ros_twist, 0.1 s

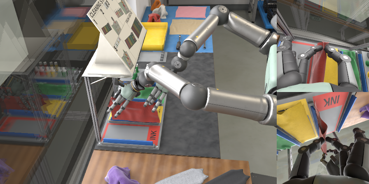R 646 78 149, 51 35 -79, -17 94 31, 0, tips 0 -3 143, 23 85 142, 0 14 147, -23 88 141. L 823 118 161, 76 -3 -65, 19 -95 26, 1, tips 0 11 144, 23 -86 141, 0 -7 145, -23 -87 141. Base. Camera 257 1256 1097, 29 -76 -58, -95 -31 -7

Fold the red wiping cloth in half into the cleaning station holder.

right_twist: {linear: {x: 0.018, y: -0.104, z: 0.004}, angular: {x: 0.00, y: 0.00, z: 0.00}}
right_gripper: {position: 0.000}
right_thumb: {thumb_x: 0.000, thumb_y: 0.000, thumb_z: 0.000}
right_index: {index_x: 0.000, index_y: 0.000, index_z: 0.000}
right_middle: {middle_x: 0.000, middle_y: 0.000, middle_z: 0.000}
right_ring: {ring_x: 0.000, ring_y: 0.000, ring_z: 0.000}
left_twist: {linear: {x: 0.015, y: -0.096, z: 0.006}, angular: {x: -0.10, y: -0.01, z: 0.00}}
left_gripper: {position: 0.000}
left_thumb: {thumb_x: 0.000, thumb_y: 0.000, thumb_z: 0.000}
left_index: {index_x: 0.000, index_y: 0.000, index_z: 0.000}
left_middle: {middle_x: 0.000, middle_y: 0.000, middle_z: 0.000}
left_ring: {ring_x: 0.000, ring_y: 0.000, ring_z: 0.000}
cmd_vel: {linear: {x: 0.000, y: 0.000}, angular: {z: 0.00}}
